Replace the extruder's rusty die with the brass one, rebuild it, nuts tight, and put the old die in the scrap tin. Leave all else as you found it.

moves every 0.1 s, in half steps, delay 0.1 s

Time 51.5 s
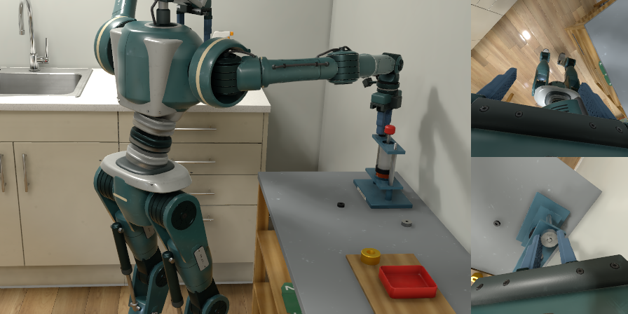C521 R623656725501600501549499587027e576593666 L473595754500600501572500431110e415556799

R498500499497382501500
R498500499497382501500
R498500499496382502500
R498500499496382502500
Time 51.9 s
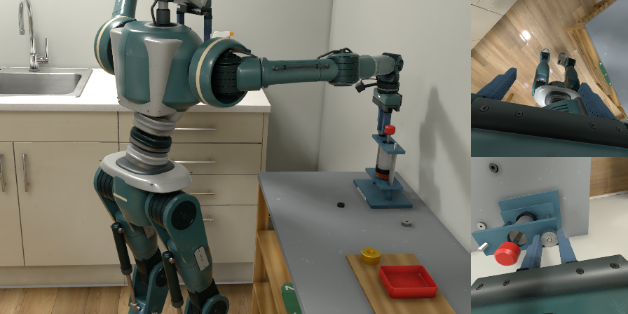C521 R623656725500600501464499593027e576594665 L473595754500600501572500431110e415556799

R498500499497382501500
R498500499497382501500
R498500499497382501500
R498500499498382499500e502496501
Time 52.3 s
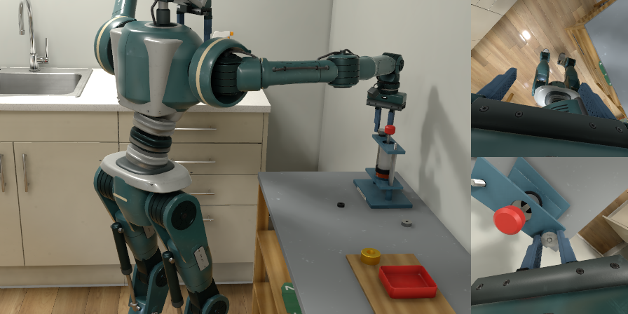C521 R623656725500600500405500531027e576595666 L473595754500600501572500431110e415556799

R498500499498382499500
R498500499497382501500
R498500499497382501500
R498500499499382502500
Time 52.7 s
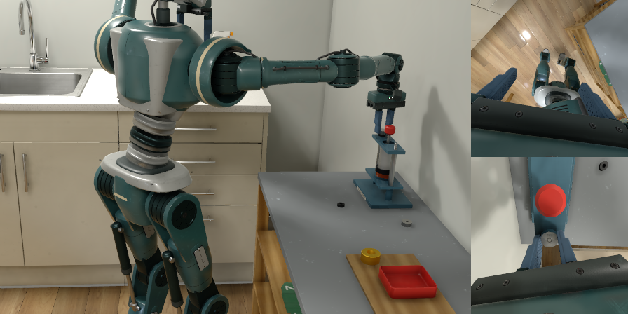C521 R623656725500600500416500447027e576595666 L473595754500600501572500431110e415556799

R498500499499382502500
R498500499497384501500
R500500500497384501500
R500500500497382501500
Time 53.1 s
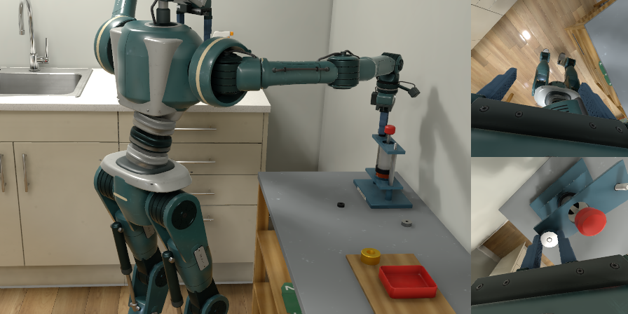C521 R623656725501600501487501401027e576596665 L473595754500600501572500431110e415556799

R500500500497382501500
R500500500497390501500
R500500500497430501500
hold
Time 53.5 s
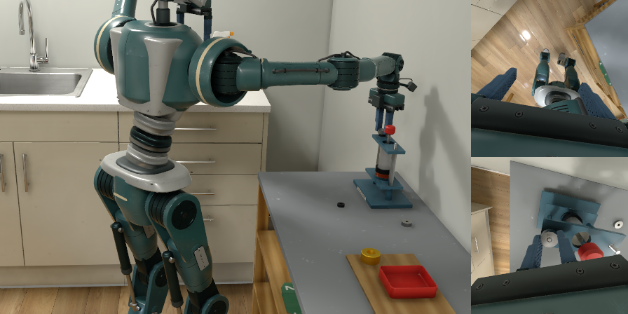C521 R623655725500600501563501423027e576596665 L473595754500600501572500431110e415556799

hold
R500500500498500499500
hold
R500500500498508499510
R500500500498550499509
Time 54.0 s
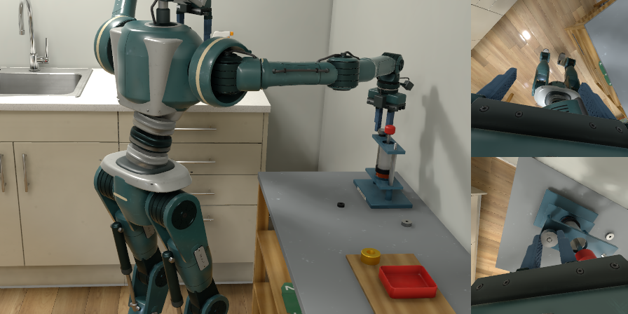C521 R623655725500600501566501425028e576596665 L473595754500600501572500431110e415556799

R500500500498594499500e499490502 Le500502500
R501500498500614500500
R500500500501618498500
R500500500501620498500
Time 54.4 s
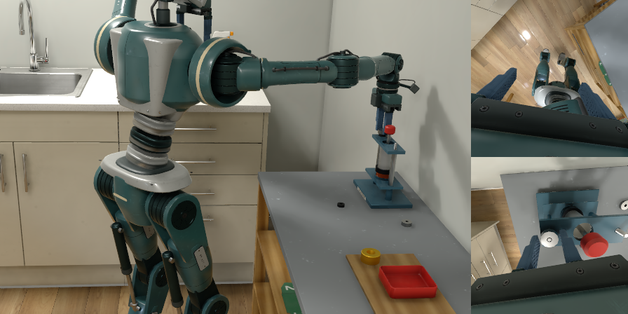C521 R623656725500600500504500400036e576595666 L473595754500600501572500431110e415556799

R500500500501620498500
R500498500501620498500
R500500500501620498500
R500500500503620499500
